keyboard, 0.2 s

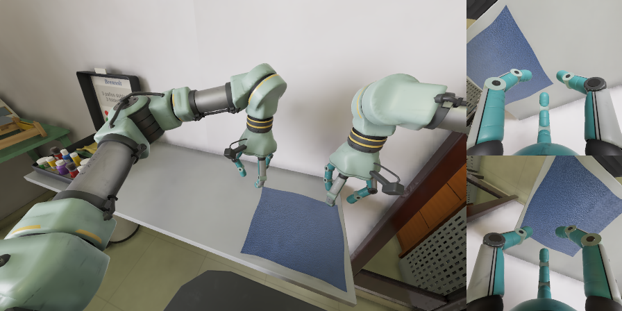R 261 346 302, 0 100 0, -94 0 34, 43, tips 0 -30 147, 25 15 147, -26 15 147. L 60 344 375, 0 100 0, -94 0 33, 45, tips 0 31 147, 28 -16 147, -24 -14 147. Base. Head 20 36. Camera 480, 0 59 81, 100 0 0

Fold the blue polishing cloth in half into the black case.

R> d5 f15 s8 k1 l1 z5 L> d2 f16 s6 z4
